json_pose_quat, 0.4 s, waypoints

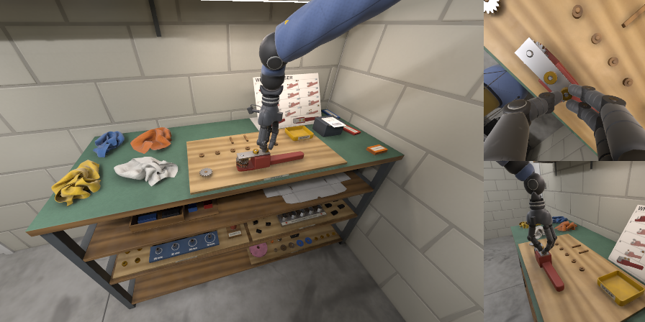R 762 -188 107, 1 0 -100, 81 -59 1, 7, tips 0 -15 176, 15 16 177, -15 14 177. Camera 141 -14 511, 79 -9 -60, -12 -99 0
{"arm": {"position": [0.762, -0.188, 0.107], "rotation": [0.002, 0.892, 0.452, 0.005], "gripper": 0.007, "thumb": [0.000, -0.015, 0.176], "index": [0.015, 0.016, 0.177], "middle": [-0.015, 0.014, 0.177]}}

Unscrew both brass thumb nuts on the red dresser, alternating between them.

{"arm": {"position": [0.765, -0.187, 0.116], "rotation": [0.002, 0.986, 0.169, 0.004], "gripper": 0.022, "thumb": [0.000, -0.023, 0.177], "index": [0.015, 0.021, 0.178], "middle": [-0.015, 0.021, 0.178]}}
